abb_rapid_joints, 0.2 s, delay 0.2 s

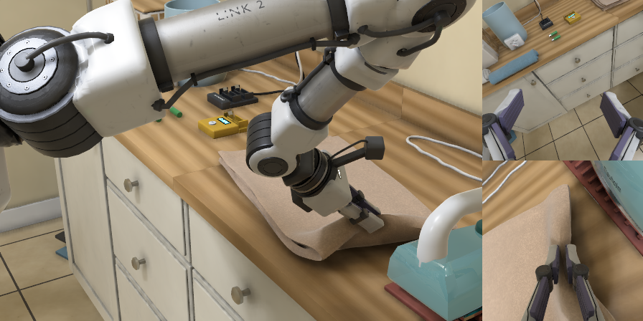R joints 133 63 134 -158 -73 -9, 427 -533 900, 47 -56 -68, -88 -30 -36, 8. L joints 133 43 94 54 -47 22, 619 343 1036, 48 -75 -45, -87 -35 -35, 96. Torso joints 684. Camera -529 -608 1428, 88 25 -42, 26 -96 -2
T_ROB_R: MoveAbsJ [133.2,62.8,133.8,-157.9,-73.4,-8.8], vmax, fine, tool0;
T_ROB_R: g_MoveTo 8.4;
T_ROB_L: MoveAbsJ [132.8,42.7,94.3,54.2,-46.5,21.5], vmax, fine, tool0;
T_ROB_L: g_MoveTo 96.0;
Set_torso [684.0];

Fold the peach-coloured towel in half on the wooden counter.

T_ROB_R: MoveAbsJ [139.3,40.7,134.1,-141.7,-68.7,-8.2], vmax, fine, tool0;
T_ROB_R: g_MoveTo 4.1;
